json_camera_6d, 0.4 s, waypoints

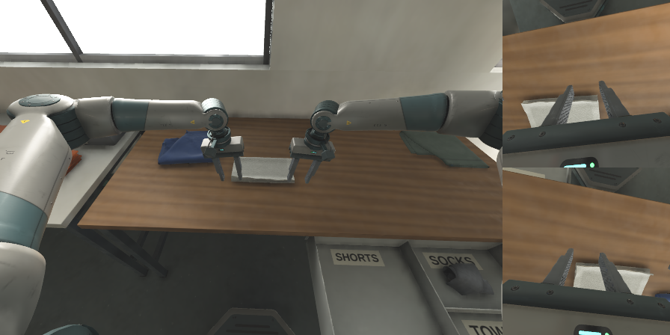R 175 40 691, -10 68 72, -99 -10 -5, 56. L -75 34 698, 11 69 71, -99 5 10, 56. Base. Head 2 46. Camera 1444, 0 -69 -72
{"right": {"position": [0.175, 0.040, 0.691], "rotation": [-0.036, 0.722, -0.691, -0.994, -0.099, -0.051], "gripper": 0.056}, "left": {"position": [-0.075, 0.034, 0.698], "rotation": [-0.030, 0.720, -0.694, -0.994, 0.055, 0.100], "gripper": 0.056}, "base": [0.000, 0.000, 0.000], "head": [0.035, 0.803]}

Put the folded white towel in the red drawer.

{"right": {"position": [0.175, 0.040, 0.690], "rotation": [-0.036, 0.723, -0.690, -0.994, -0.098, -0.051], "gripper": 0.056}, "left": {"position": [-0.075, 0.034, 0.697], "rotation": [-0.030, 0.720, -0.693, -0.993, 0.055, 0.100], "gripper": 0.056}, "base": [0.081, 0.004, 0.002], "head": [0.038, 0.804]}
